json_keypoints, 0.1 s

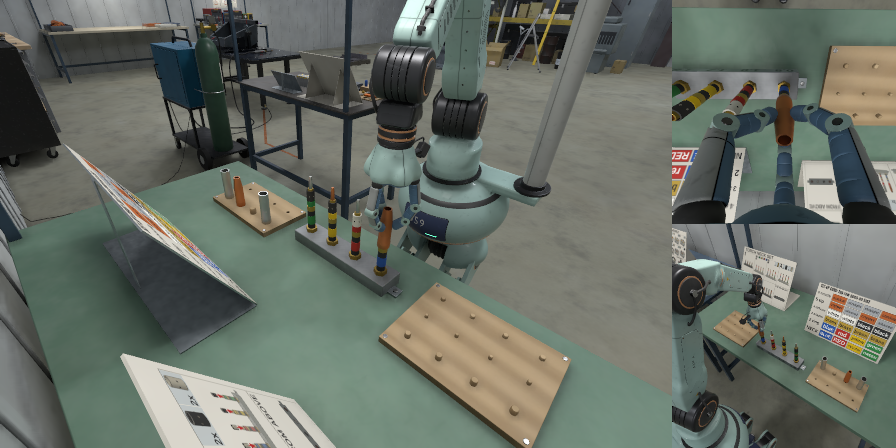R 401 106 156, 1 0 -100, 49 87 1, 18, tips 0 -17 145, 16 8 146, -14 9 145. Base. Camera 833 404 496, -59 -58 -56, -71 70 2
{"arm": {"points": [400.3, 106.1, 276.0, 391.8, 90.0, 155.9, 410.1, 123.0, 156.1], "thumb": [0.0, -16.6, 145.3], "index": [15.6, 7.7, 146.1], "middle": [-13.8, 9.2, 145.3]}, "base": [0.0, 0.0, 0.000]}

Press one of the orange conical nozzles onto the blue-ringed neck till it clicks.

{"arm": {"points": [400.1, 107.1, 271.6, 395.1, 97.5, 151.5, 406.2, 117.4, 151.6], "thumb": [0.0, 4.3, 133.1], "index": [-10.7, -6.9, 128.3], "middle": [10.3, -7.6, 127.5]}, "base": [0.0, -0.2, 0.000]}
